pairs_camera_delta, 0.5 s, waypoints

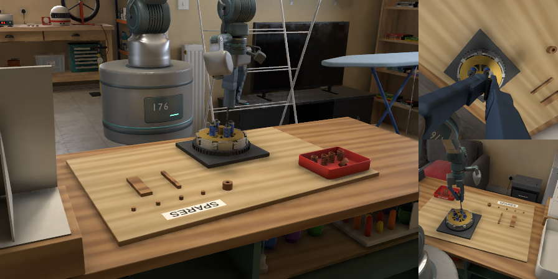R 57 -100 1136, -5 94 33, -54 25 -80, 4. Base. Camera 431, 1 -95 -32

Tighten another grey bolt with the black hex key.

position x=+2 y=-2 z=+6 rotation rx=+1.0 ry=-59.6 rz=-19.7 grip=-4 | base forward=+0 left=+0 turn_left=+0.0
